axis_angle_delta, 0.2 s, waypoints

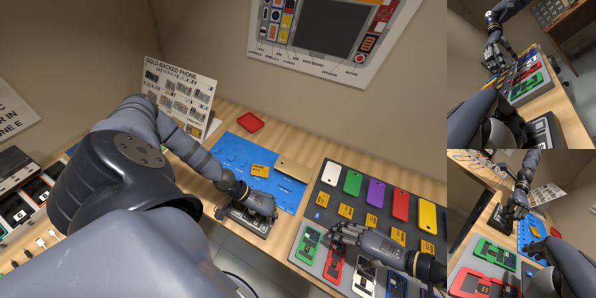R 460 -65 89, -4 26 -97, -13 96 26, 96, tips 15 -12 123, 21 106 124, 4 106 125, -13 107 122, -28 104 102. L 358 148 34, 17 -30 -94, -46 82 -34, 0, tips 21 -44 81, 17 -47 124, 6 -44 75, -10 -40 66, -22 -38 59. Base. Head 51 51. Camera 97 59 715, 39 49 -78, 78 -62 0

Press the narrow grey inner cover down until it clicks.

right position: 0.0 0.0 0.0; thumb: 0.0 0.0 0.0
left position: -0.1 0.1 0.1; rotation: 0.61 0.77 -0.18 0.3; thumb: 0.1 0.1 0.0; index: 0.0 0.0 0.0; middle: 0.0 0.0 0.0; ring: 0.0 0.0 0.0; little: 0.0 0.0 0.1
base: 0.0 0.0 0.0
head: -0.1 0.0
